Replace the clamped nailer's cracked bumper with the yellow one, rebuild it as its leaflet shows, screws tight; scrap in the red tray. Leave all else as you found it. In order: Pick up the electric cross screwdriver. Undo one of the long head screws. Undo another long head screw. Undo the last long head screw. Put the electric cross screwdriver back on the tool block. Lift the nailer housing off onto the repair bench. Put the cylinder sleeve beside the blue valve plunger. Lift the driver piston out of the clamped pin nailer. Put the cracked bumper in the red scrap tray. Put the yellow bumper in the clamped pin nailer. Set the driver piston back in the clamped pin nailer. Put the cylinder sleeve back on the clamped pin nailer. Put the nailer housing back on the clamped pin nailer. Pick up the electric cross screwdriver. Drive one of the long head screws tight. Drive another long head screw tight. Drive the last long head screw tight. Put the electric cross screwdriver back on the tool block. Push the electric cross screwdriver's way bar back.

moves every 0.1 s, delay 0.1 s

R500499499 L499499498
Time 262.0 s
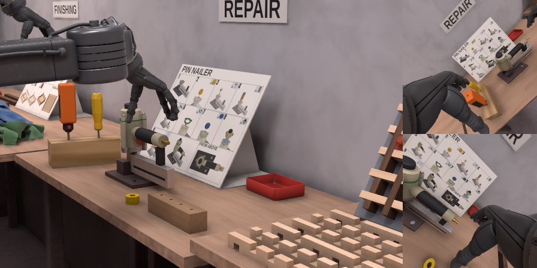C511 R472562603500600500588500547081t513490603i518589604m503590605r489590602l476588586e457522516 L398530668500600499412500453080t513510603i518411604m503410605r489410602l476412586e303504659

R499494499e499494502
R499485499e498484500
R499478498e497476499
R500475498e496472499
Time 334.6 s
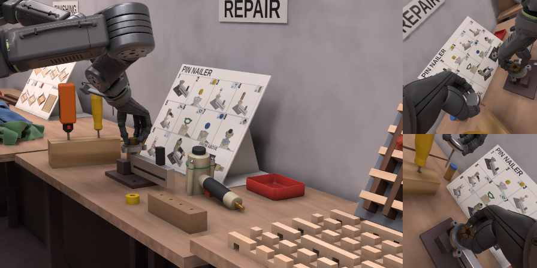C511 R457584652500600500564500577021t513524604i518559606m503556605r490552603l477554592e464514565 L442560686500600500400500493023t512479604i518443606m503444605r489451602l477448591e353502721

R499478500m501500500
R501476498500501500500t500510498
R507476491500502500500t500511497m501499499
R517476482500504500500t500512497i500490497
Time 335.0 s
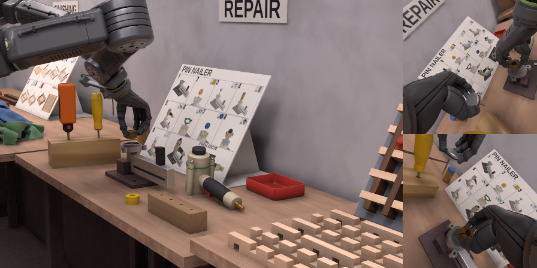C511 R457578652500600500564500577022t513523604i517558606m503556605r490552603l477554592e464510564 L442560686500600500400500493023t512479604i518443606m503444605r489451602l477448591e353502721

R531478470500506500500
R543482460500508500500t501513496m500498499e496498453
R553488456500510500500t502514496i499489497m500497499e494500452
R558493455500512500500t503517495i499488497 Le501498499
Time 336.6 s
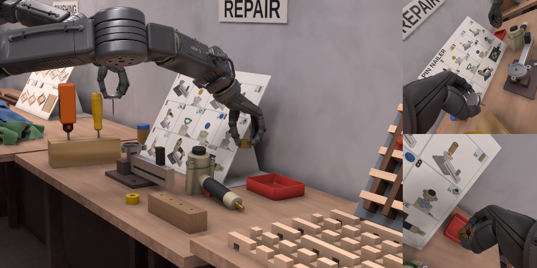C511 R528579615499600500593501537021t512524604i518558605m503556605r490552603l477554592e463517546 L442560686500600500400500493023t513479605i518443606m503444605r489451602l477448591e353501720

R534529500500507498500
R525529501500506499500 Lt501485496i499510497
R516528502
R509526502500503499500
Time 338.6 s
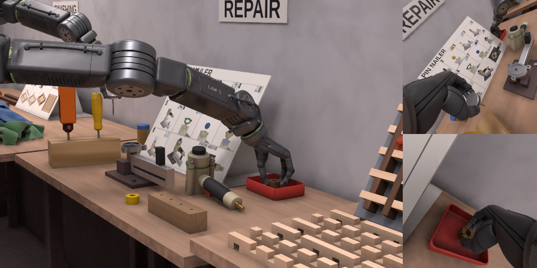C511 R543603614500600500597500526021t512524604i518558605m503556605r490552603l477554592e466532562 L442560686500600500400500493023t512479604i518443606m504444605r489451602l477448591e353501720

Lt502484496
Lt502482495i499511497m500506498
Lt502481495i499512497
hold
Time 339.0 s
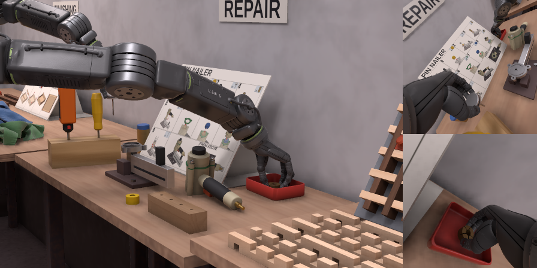C511 R543604614500600500597500526021t512524604i518558605m503556605r490552603l477554592e465533563 L442560686500600500400500493023t512479604i518443606m503444605r489451602l477448591e353501720

Rt501509498i500493498m500498499
R498498500t499500500i500499500m500499500 Lt501483496
R498497500t500499500i500501500m500501500r500501500l500501500 Lt501485496i500511497m501505498
R498496500t500499500i500502500m500502500r500502500l500502500 Lt501486496
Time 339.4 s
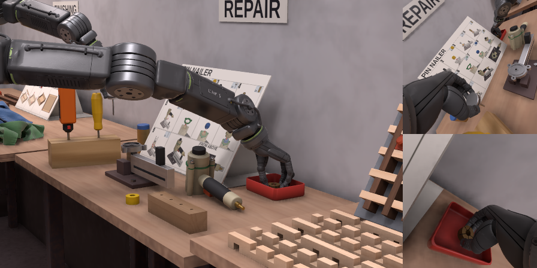C511 R543604614500600500597500526022t512523604i518558605m503556605r490552603l477554592e465533563 L442560686500600500400500493022t512479604i518443606m503444605r489451602l477448591e353501720

R499496499t500499500i500502500m500503500r500503500l500503500 Lt501487496i500510497
R499495499t500498500i500503500m500503500r500504500l500504500 Lt501487497i499509497
R499492499t500497500i500503500m500503500r500504500l500504500 Lt501487497m500504498
R498486500t500496500i500502500r500503500l500504500 Lt502483496i499510497m500505498
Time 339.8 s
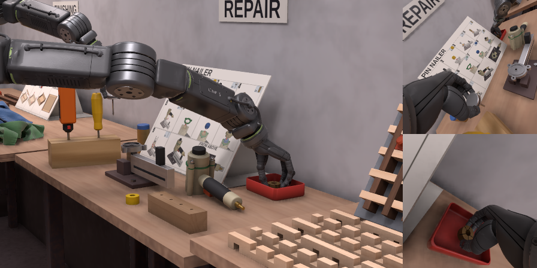C511 R543603614500600500597500526027t512521605i518561605m503559605r490555603l477557592e466533562 L442560686500600500400500493023t512480604i518444606m503445605r489451602l477448591e353501720

R498480500i500499500r500506500l500506500 Lt502481495i499511497
R498476500t501498500l500504500e501486498 Lt502479493i499512496m501506498
R497474498500499500500 Lt502480494
R494473496500497500500
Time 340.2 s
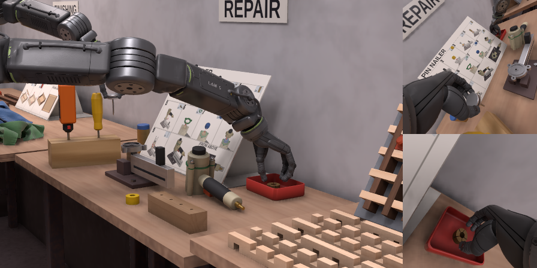C511 R543598614500600500597500526032t512517604i518562605m503561605r490561603l477563592e466530561 L442560686500600500400500493022t512479604i518443605m503445605r489451602l477448591e353501720

R485474488500493500500 Lt502481495
R471477478500486500500
R459481469500481500500
R451486467500477500500e484489433
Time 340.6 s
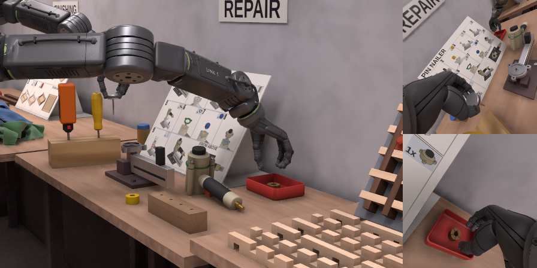C511 R539590612501600500595500532032t513517604i518561605m503561605r490562603l477564592e465524553 L442560686500600500400500493022t512479605i518443605m503444605r489451602l477448591e353501720

R447490469500475501500e481493438
R447494473500473501500 L499500500t501482495i500512497m500506498
R447496477500473501500
R448498480500473501500 Lt501483495i499511497
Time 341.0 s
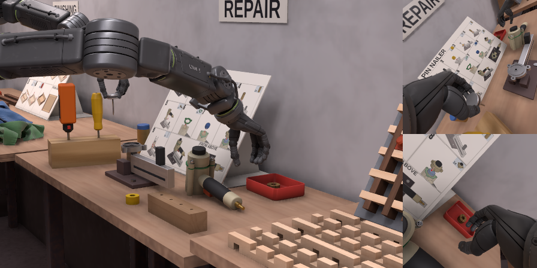C511 R523586602501600500583499556032t513517604i518561605m503561605r490562603l477564592e459521532 L442560686500600500400500493022t512479605i518443605m503444605r489451602l477448591e353501720

R449500483500473501500 Lm501505498
R449500485500473501500 Lt502485496
R449501487500473501500
R449502489500473501500
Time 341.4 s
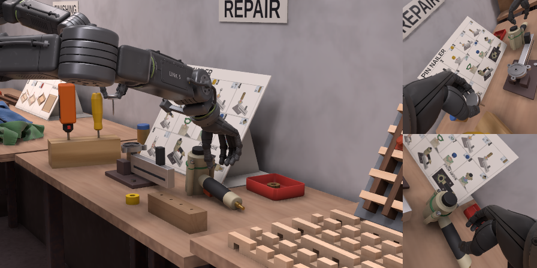C511 R507586596501600500563499578032t513517604i518561605m503561605r490562603l477564592e451523518 L442560686500600500400500493023t512479605i518443606m503444605r489451602l477448591e353501720

R448504492500473501500 Lt502484495
R447505494500474501500
R447506496500475501500
R449507498500476501500 Lt502482495i499512497m500506498
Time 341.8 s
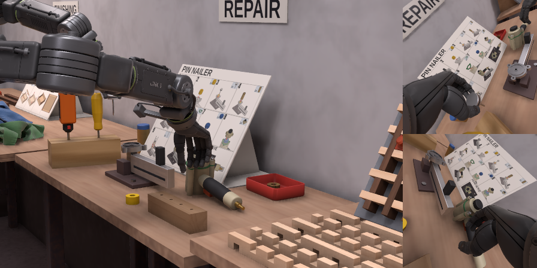C511 R491587593501600500538499593032t513517604i518561605m503561605r490562603l477564592e445526510 L442560686500600500400500493023t512479604i518443606m503444605r489451602l477448591e353501720

R451508501500478501500 Lt502481495
R453509503500480501500 Lt502480494i499513496
R456511504500482501500 Lt502481495
R459513505500484501500 Lt502483495i500512496
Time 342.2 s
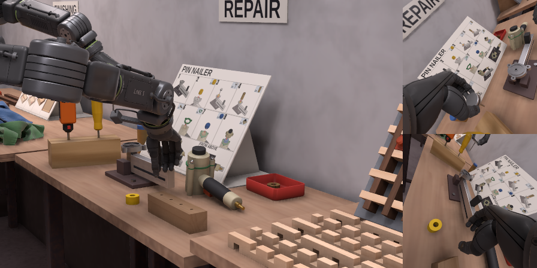C511 R475590593501600500514500599032t513517604i518561605m503561605r490562603l477564592e441528506 L442560686500600500400500493022t512479604i518443606m503444605r489451602l477448591e353501720

R467515506500487501500
R475517505500490501500 Lt502484496i500511497
R485516504 Li499511497
R491515502 Lt502483495
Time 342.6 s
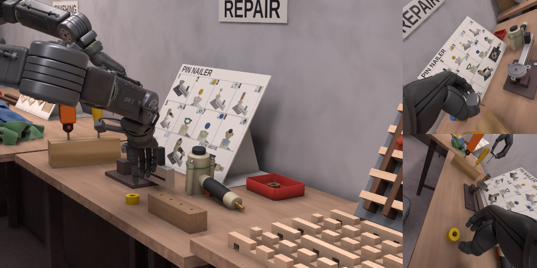C511 R464595595500600500498500600032t513517604i518561605m503561605r490562603l477564592e441529506 L442560686500600500400500493022t512479604i519443605m503444605r489451602l477448591e353501720

R496510501500499500500
hold
hold
R499500500
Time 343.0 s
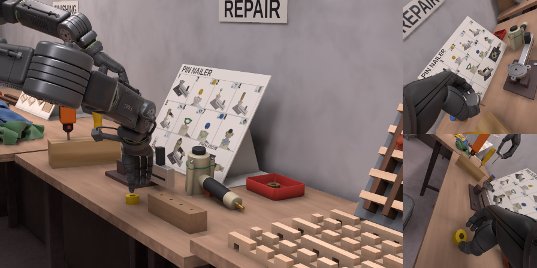C511 R462599596500600500495500600032t513517604i518561605m503561605r490562603l477564592e442530507 L442560686500600500400500493022t512479604i518443605m503444605r489451602l477448591e353501720

hold
hold
R499507500t500495500i500505500m501506500r500505500l500505500
R499514500t500494500i500506500r500506500l500506500
R499518500m500506500
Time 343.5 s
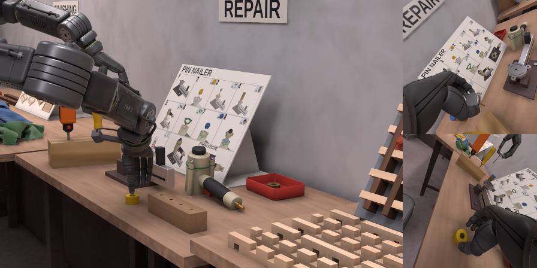C511 R462600596500600500495500600036t513515604i518563605m503564605r490564603l477566592e442530507 L442560686500600500400500493022t512479604i518443606m503444605r489451602l477448591e353501720

R499516500
R499510500m500501500
R499505500
hold
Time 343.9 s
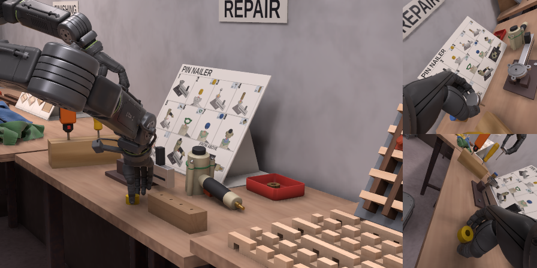C511 R462605596500600500495500600044t513511604i518567605m503568605r490568603l477569592e444530509 L442560686500600500400500493022t512479604i518443606m503444605r489451602l477448591e353501720

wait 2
Rt500506500i500494500m500495500r500494500l500496500
Rt500512500i500489500m500489500r500488500l500491500
Rt500512500i500488500m500488500r500488500l500490500
Rt500505499i500497499m500499500r500495499
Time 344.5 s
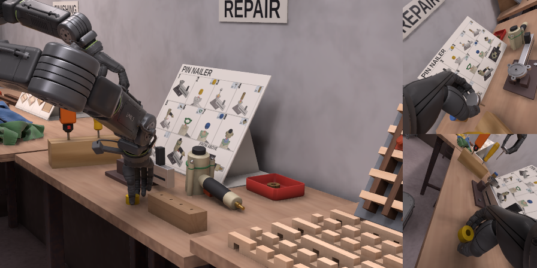C511 R463605596500600500495500600034t513516605i518562605m504563605r489563603l477566592e444531509 L442560686500600500400500493022t512479604i518443606m503444605r489451602l477448591e353501720

Rt501518495i499491498m500497499r500497499l500495500
Rt503531487i499484494m500494497
Rt505536483i499479492m500490496r500498500
Ri499477491m500489496
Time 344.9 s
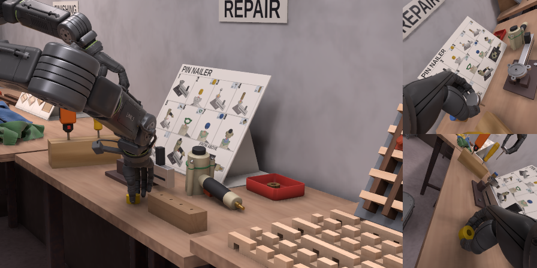C511 R463605596500600500495500600022t512524603i518559605m503559605r489556602l477558592e444531509 L442560686500600500400500493022t512479604i518443606m503444605r489451602l477448591e353501720

Ri499475491m501487496r500497500l500497499
Rt504531485i499476491
Rt504529487i498477492m501488496
Rt503523491i497483494m500490497l500499500
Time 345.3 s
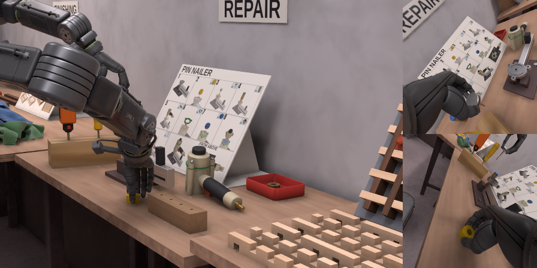C511 R463605596500600500495500600020t512526603i520557605m504559605r489553602l477555591e444531509 L442560686500600500400500493022t512479604i518443606m503444605r489451602l477448591e353501720

Rt503516495i498488497m500492498
Rt503514496i500489497m500494498
R499498500t502511497m500495498
R499492500t502511497i499490497
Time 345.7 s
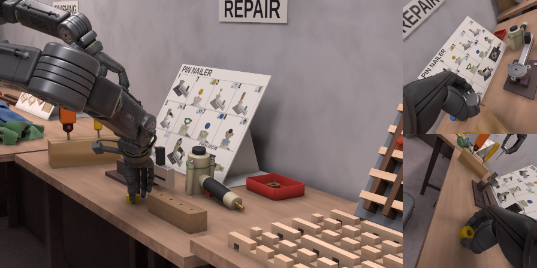C511 R463605596500600500495500600021t513524604i518558605m504558605r490552602l477554591e444531509 L442560686500600500400500493022t512479604i518443606m503444605r489451602l477448591e353501720

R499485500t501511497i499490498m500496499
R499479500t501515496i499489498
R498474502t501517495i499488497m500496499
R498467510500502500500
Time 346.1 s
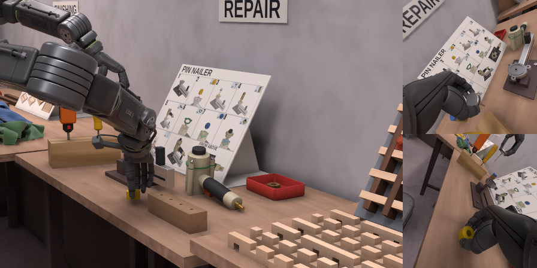C511 R463602596500600500495500600022t513523604i518557606m503557605r490552602l477554591e443530508 L442560686500600500400500493022t512479604i518443606m503444605r489451602l477448591e353501720

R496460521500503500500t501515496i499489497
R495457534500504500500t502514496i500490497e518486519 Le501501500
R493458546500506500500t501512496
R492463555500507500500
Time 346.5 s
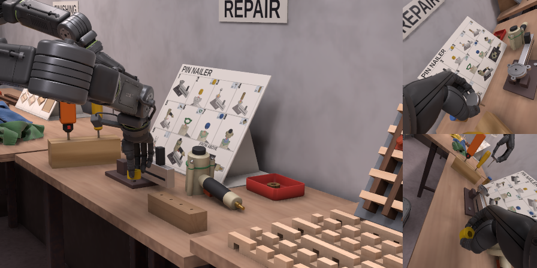C511 R462590601500600500498500600021t513524604i517556605m503558605r490552602l477554591e444528509 L442560686500600500400500493022t512479604i518443606m503444605r489451602l477448591e353501720

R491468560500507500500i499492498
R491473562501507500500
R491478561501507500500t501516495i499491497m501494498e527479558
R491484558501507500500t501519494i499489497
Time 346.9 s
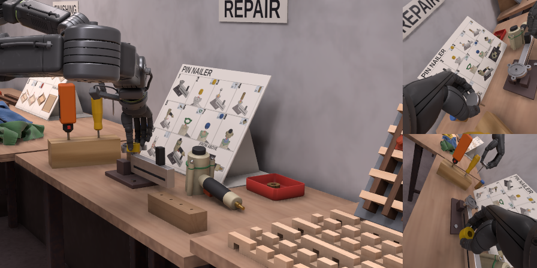C511 R460579620500600499505501600021t513523604i518556605m503558605r490552602l477554591e455521524 L442560686500600500400500493022t512479604i518443606m503444605r489451602l477448591e353501720

R492488554501506500500t502521493i499487496m501493497
R493492550501505499500
R494496545501504499500t502521493i500486496m500491497r500498500l500499500
R494502539501504499500
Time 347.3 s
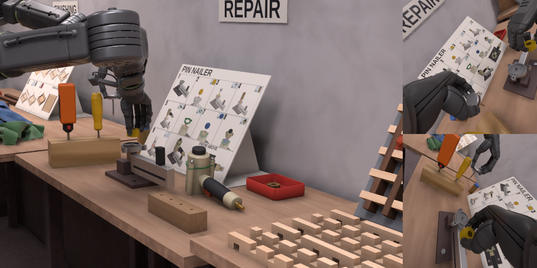C511 R458575638500600500512500599020t513524604i517556605m503558605r490552602l477554591e462516541 L442560686500600500400500493022t512479604i518443606m503444605r489451602l477448591e353502720

R495506533501503500500
R496511524t502519493i499488496
R497514515t501517495i499489497m501493498
R498514507500501500500t501515495i499490497
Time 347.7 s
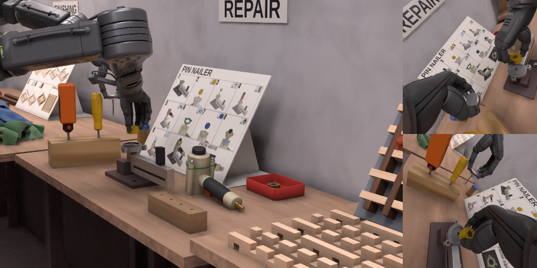C511 R457576650500600500516500599020t513524604i518555605m503558605r490550602l477553591e464516554 L442560686500600500400500493022t512479604i518443606m503444605r489451602l477448591e353502720

R499512502t500509498i499493498m501495498
Rt500508498i499494498
Li499512496
R500501500501500499500m500496499
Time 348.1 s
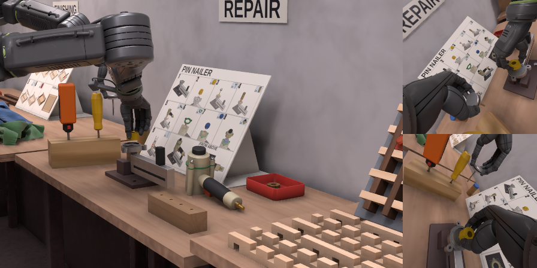C511 R457580652500600500517500599021t512523604i518555605m503557605r490550602l477553591e465518556 L442560686500600500400500493022t512479604i518443606m503444605r489451602l477448591e353502720

Rt501512497
R499500499t501514497i500493499m500495499
R499499499500500500500t501514496i500493498 Lt503481495i499513497
Lt503480494i499513496
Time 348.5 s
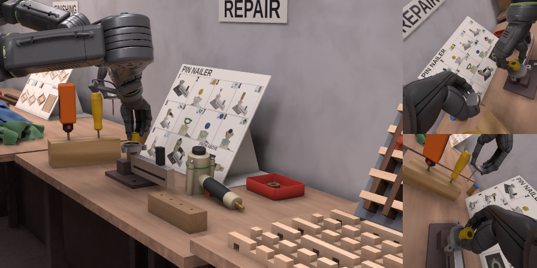C511 R457581652500600501517499599021t512523604i518556605m503558605r490550602l477553591e465519556 L442560686500600500400500493022t512479604i518443605m503444605r489451602l477448591e353502720

Rt501511497
Rt501510497i499493498 Lt502482495
hold
hold
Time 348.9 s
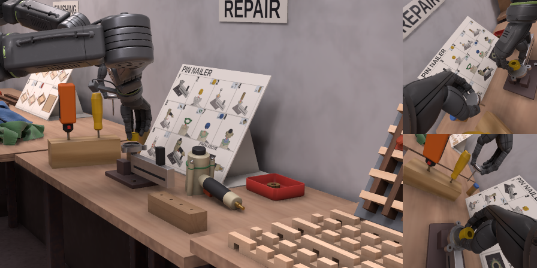C511 R457581652500600500517500599021t512523604i518555605m503558605r490550602l477553591e465518556 L442560686500600500400500493022t513479604i518443605m503444605r489451602l477448591e353502720

R497500500t501512497
R496501500 Lt502483495i499512496
R496501500
hold
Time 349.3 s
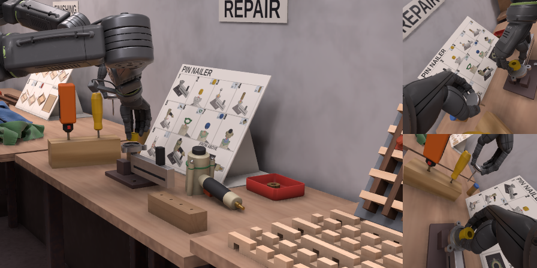C511 R457581652500600500517500599021t513523604i518555605m503557605r490550602l477553591e465519557 L442560686500600500400500493022t513479604i518443605m503445605r489451602l477448591e353502720

R498502500 Li499512497
R499504500 Lt501482495
R499505500e501501502
R499506499e500500504
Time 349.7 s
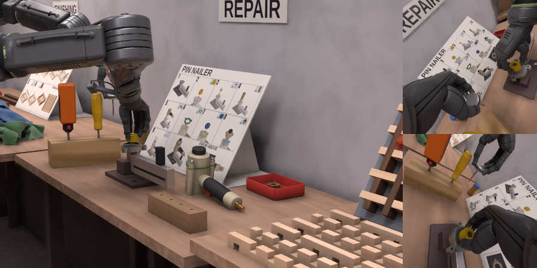C511 R456582652500600500517500599021t513523604i518555605m503557605r490550602l477553591e465519557 L442560686500600500400500493022t513479604i518443606m503444605r489451602l477448591e353502720

R499506499
R499506499 Lt502484495
hold
Rt501513497
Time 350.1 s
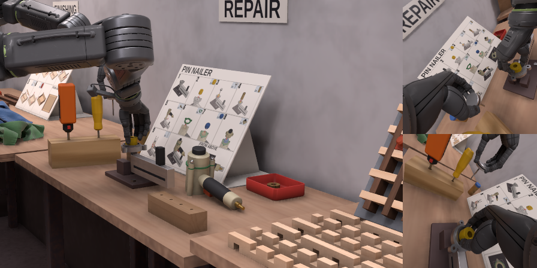C511 R456584652500600500517500599021t513523604i518555605m503557605r490550602l477553591e465519557 L442560686500600500400500493022t512479604i518443606m503444605r489451602l477448591e353501720

Rt501515496i499492498m501494498
Rt501517495i499491498
Rt501519494
Rm500494498 Lt501483495
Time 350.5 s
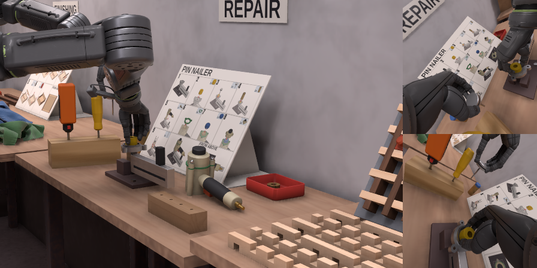C511 R456584652500600501517499599021t513523604i518555605m504557605r490550602l477553591e465519557 L442560686500600500400500493022t512479604i518443606m503445605r489451602l477448591e353502720

Rt501518495
hold
Rt501516495
hold
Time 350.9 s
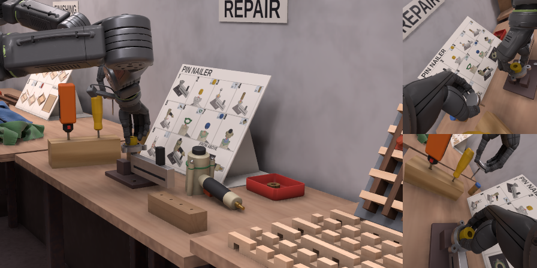C511 R456584652500600501517499599020t513523604i518555605m503557605r490550602l477553591e465519557 L442560686500600500400500493022t512479604i518443606m503444605r489451602l477448591e353502720

Rt501515496i500492498
Rt501514496
Rm501495498
Ri499493498
R500501499
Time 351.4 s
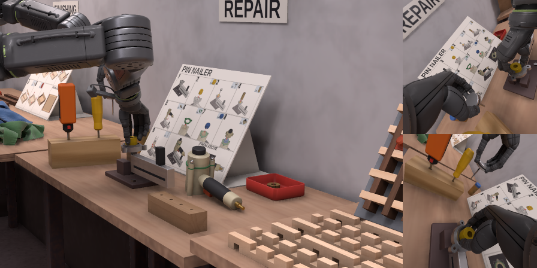C511 R456584652500600501517499599020t513523604i518555605m503557604r490550602l477553591e465519557 L442560686500600500400500493022t512479604i518443606m503444605r489451602l477448591e353502720

R499496499t501516496i499492498
R499492499
Rt501517495i499491497m500494498
R499495500t500511497i500494498m500495499
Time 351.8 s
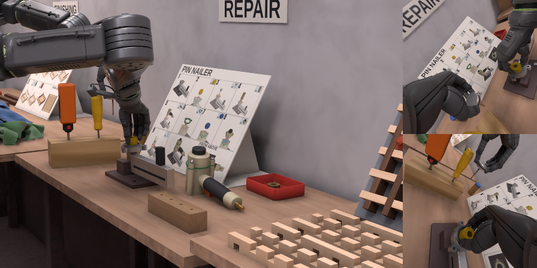C511 R456583652500600500517500599021t513523604i518555606m504557604r490550602l477553591e465519557 L442560686500600500400500493022t512479604i518443606m503444605r489451602l477448591e353502720

R499499500t500510497
R499502500t501509498
hold
Rt501511497
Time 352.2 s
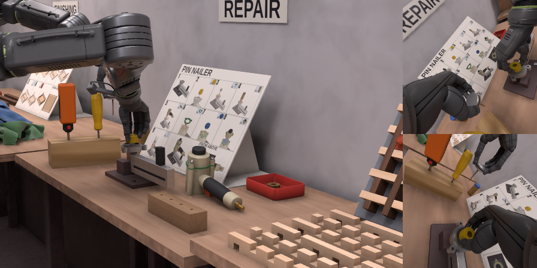C511 R456582652500600500517500599021t512523604i518555605m503558605r490550602l477553591e465518557 L442560686500600500400500493022t512479604i518443606m503444605r489451602l477448591e353501720

hold
hold
hold
Rt501512497
hold
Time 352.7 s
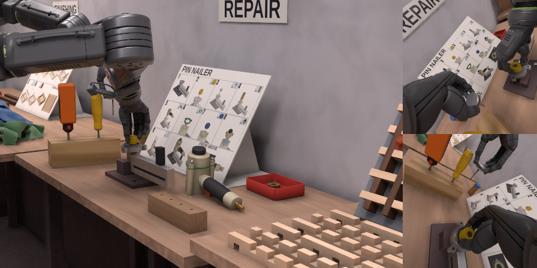C511 R456583652500600500517500599021t513523604i518555605m503557605r490550602l477553591e465519557 L442560686500600500400500493022t512479604i518443606m503444605r489451602l477448591e353501720

hold
hold
R500500499
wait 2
R499501499
R499502500
R499504500
R499504500
hold
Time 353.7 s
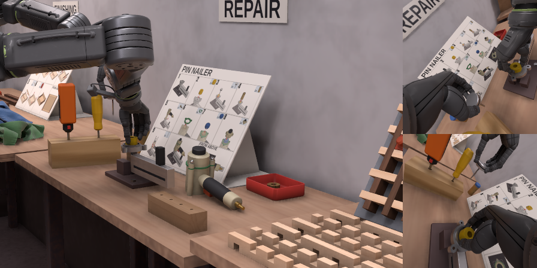C511 R456584652500600500517500599021t513523604i518555605m503557605r490550602l477553591e465519557 L442560686500600500400500493022t512479604i518443606m503444605r489451602l477448591e353501720

hold
Rt501513496
Rt501512497
hold
Rm500494498
Rt500506499i499497499m500497499
R499499499t500501500i500500501m501500500
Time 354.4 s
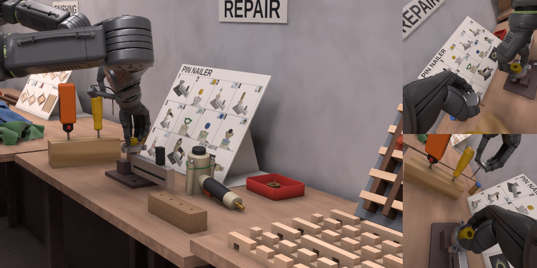C511 R456584652500600500517500599021t513523604i518555605m503557605r490550602l477553591e465520558 L442560686500600500400500493022t512479604i518443606m503444605r489451602l477448591e353502720

R499498499t500499500i500501500m500501500r500501500l500501500
R499497499t500499500i500501500m500502500r500502500l500502500
R499497499t500498500i500502500m500502500r500503500l500503500
R499496499t500498500i500503500m500503500r500504500l500504500
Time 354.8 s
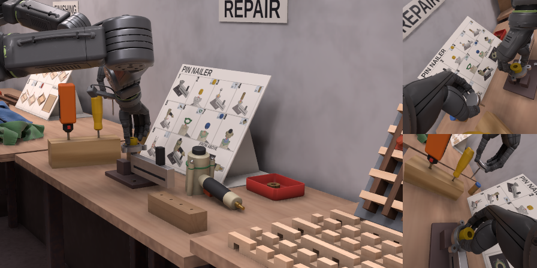C511 R456584652500600500517500599025t512521605i518557605m503559605r490552602l477554591e465520557 L442560686500600500400500493022t512479604i518443606m503444605r489451602l477448591e353502720

R499493499t500492500i500509500m500508500r500513500l500512500
R499489500t500487500i500513500m500513500r500519500l500515501
R500485500m500509500 L501498494
R500481499r500509500l501506500 L505497485
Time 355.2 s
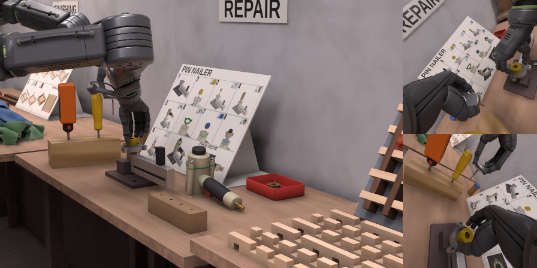C511 R456582652500600500517500599044t512512605i518567606m503569605r489567602l476568592e465519557 L442560686500600500400500493022t512479604i518443606m503444605r489451602l477448591e353501720

R505478493500502500500l501504499 L512495471e524490489
R514474482500506500500 L518494458499499500500t502483496i499513496e536487482
R524473471500510500500 L523494449e543487477
R532474462500513500500 L524496446499498499500e544490474
